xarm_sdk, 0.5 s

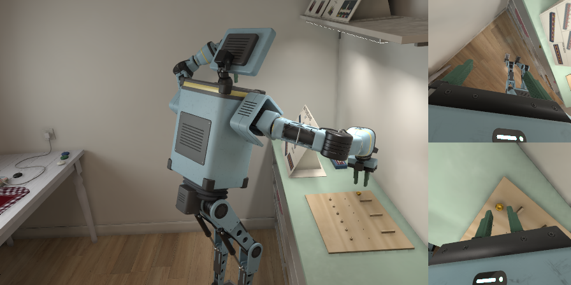R 385 -521 871, -1 1 -100, 17 -98 -1, 31. L 379 338 1249, 0 0 -100, 0 -100 0, 110. Base. Camera -896 -1226 1670, 54 75 -37, 79 -61 -10
right.set_servo_cartesian([385.1, -521.1, 871.3, -179.6, 0.2, 10.1])
right.set_gripper_position(243)
left.set_servo_cartesian([379.4, 337.7, 1248.5, -179.7, -0.2, 0.0])
left.set_gripper_position(850)
base.move(0.0, 0.0, 0.0)

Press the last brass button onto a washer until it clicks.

right.set_servo_cartesian([377.0, -519.3, 831.2, -179.6, 0.3, 10.1])
left.set_servo_cartesian([379.4, 337.6, 1248.5, -179.7, -0.2, 0.0])
base.move(-0.1, 0.1, 0.0)
